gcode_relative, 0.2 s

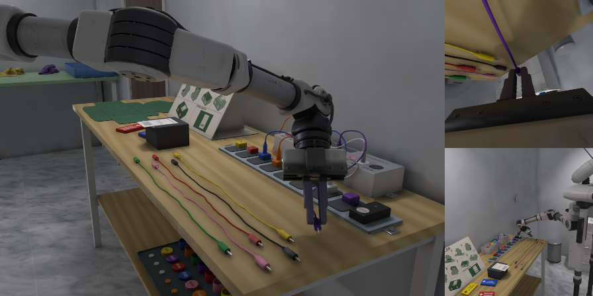R 824 -209 53, -17 -63 -76, 95 -31 4, 10. Base. Camera 537 -773 368, 20 93 -30, 98 -21 0

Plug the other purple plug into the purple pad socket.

G91 G1 X6.1 Y4.1 Z26.3 A5.4 B-5.3 C-3.7 S0.5
